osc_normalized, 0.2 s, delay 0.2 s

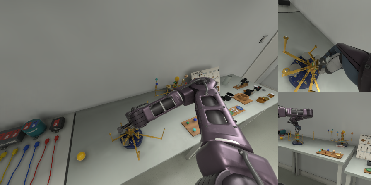R 432 -104 159, 0 0 -100, 100 0 0, 13, tips 13 22 104, 13 57 105, 5 38 53, -9 35 47, -18 35 43. Base. Camera 130 -36 636, 72 -29 -63, -38 -93 0

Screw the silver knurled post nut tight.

[-0.001, -0.003, 0.001, 0.005, -0.001, 0.370, 0.59, -0.003, -0.056, 0.007, -0.002, 0.058, 0.008, 0.000, 0.000, 0.000, 0.000, -0.008, 0.005, 0.000, 0.000, 0.000, 0.000, 0.000, 0.000]
